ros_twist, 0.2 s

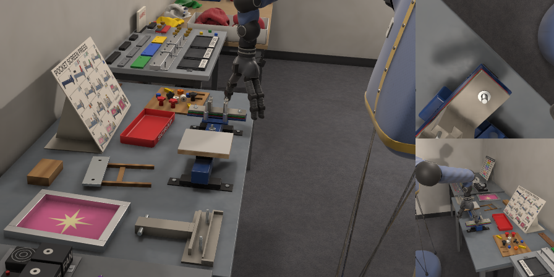R 514 -447 108, 0 1 -100, -62 78 0, 152, tips 0 -91 177, 15 89 179, -15 89 178. Base. Camera 476 1348 801, 8 -90 -42, -99 -11 5

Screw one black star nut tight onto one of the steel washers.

twist: {linear: {x: 0.006, y: -0.005, z: 0.068}, angular: {x: 0.00, y: 0.00, z: 0.00}}
gripper: {position: 0.135}
thumb: {thumb_x: 0.000, thumb_y: 0.040, thumb_z: 0.001}
index: {index_x: 0.000, index_y: -0.036, index_z: -0.001}
middle: {middle_x: 0.000, middle_y: -0.036, middle_z: -0.001}
cmd_vel: {linear: {x: 0.000, y: 0.000}, angular: {z: 0.00}}
